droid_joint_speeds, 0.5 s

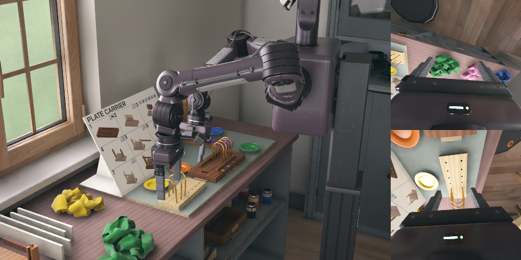R joints 91 26 -108 104 -55 -2 87, 439 14 146, 6 31 -95, -98 18 0, 71. L joints 16 121 -28 112 -70 24 105, 332 507 285, 0 0 -100, 0 100 0, 110. Torso joints 779. Base. Camera -159 1765 973, 29 -88 -36, -95 -32 0

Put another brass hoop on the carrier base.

[-0.06, -0.48, 0.03, -0.43, 0.00, 0.04, 0.09, 0.35, 0.00, 0.00, 0.00, 0.01, 0.00, 0.00, 0.01, 0.00, 0.001, 0.000, 0.000, 0.000]
